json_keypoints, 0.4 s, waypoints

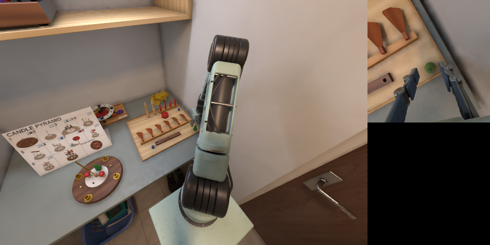R 458 -312 90, 25 -6 -97, -26 -96 -1, 48. Base. Camera -14 93 789, 57 -35 -74, -53 -85 0
{"arm": {"points": [427.9, -304.4, 206.2, 467.0, -278.9, 90.4, 449.0, -344.8, 90.0]}, "base": [0.0, 0.0, 0.000]}

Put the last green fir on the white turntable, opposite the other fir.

{"arm": {"points": [428.8, -303.9, 169.2, 466.6, -283.3, 53.4, 451.3, -339.5, 53.1]}, "base": [0.3, -0.5, 0.000]}
